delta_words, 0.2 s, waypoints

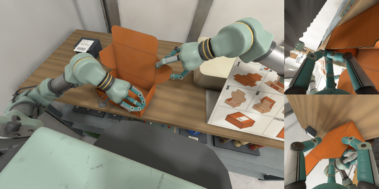R 92 347 376, -63 70 33, -24 23 -94, 61, tips 0 -39 147, 33 19 147, -33 19 146. L -10 445 255, 68 72 -13, -52 60 62, 6, tips 0 -6 139, 3 -13 146, -7 -12 149. Base. Head 19 55. Camera 1365, 0 82 57, 100 0 0

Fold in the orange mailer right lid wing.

R down 1 near 4 tipnear 7 cw 8 tipleft 3 close 1t500500500i500500500m500500500 L right 2 down 10 tipleft 1 open 36t500485488i470529467m538529461 B500500500
